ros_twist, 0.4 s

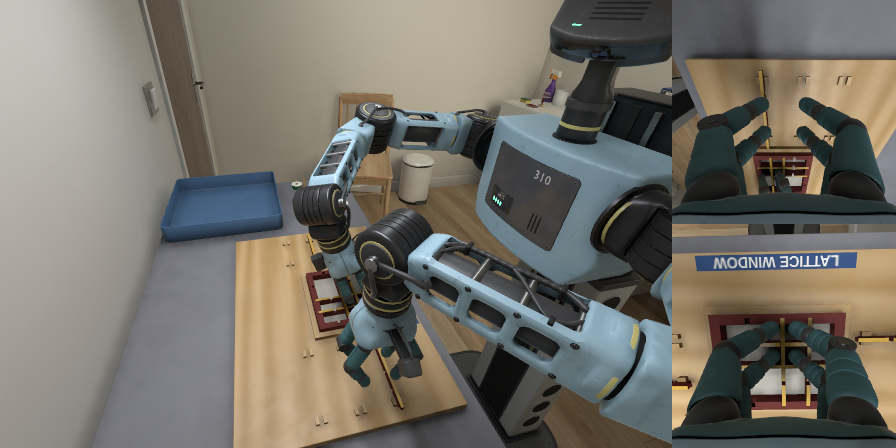R 444 2 41, -33 0 -94, 0 100 0, 9, tips 19 -13 131, 19 13 131, -19 13 131, -19 -13 131. L 470 194 81, 0 -2 -100, 100 0 0, 30, tips 19 23 131, 19 -23 131, -19 -23 131, -19 23 131. Base. Camera 601 464 518, -20 -81 -55, -97 23 2

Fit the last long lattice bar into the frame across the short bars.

right_twist: {linear: {x: 0.004, y: -0.073, z: 0.051}, angular: {x: 0.03, y: -0.12, z: 0.47}}
right_gripper: {position: 0.010}
right_thumb: {thumb_x: 0.000, thumb_y: 0.000, thumb_z: 0.000}
right_index: {index_x: 0.000, index_y: 0.000, index_z: 0.000}
right_middle: {middle_x: 0.000, middle_y: 0.000, middle_z: 0.000}
right_ring: {ring_x: 0.000, ring_y: 0.000, ring_z: 0.000}
left_twist: {linear: {x: -0.003, y: -0.003, z: -0.005}, angular: {x: 0.07, y: 0.01, z: 0.00}}
left_gripper: {position: 0.030}
left_thumb: {thumb_x: 0.000, thumb_y: 0.000, thumb_z: 0.000}
left_index: {index_x: 0.000, index_y: 0.000, index_z: 0.000}
left_middle: {middle_x: 0.000, middle_y: 0.000, middle_z: 0.000}
left_ring: {ring_x: 0.000, ring_y: 0.000, ring_z: 0.000}
cmd_vel: {linear: {x: 0.000, y: 0.000}, angular: {z: 0.000}}
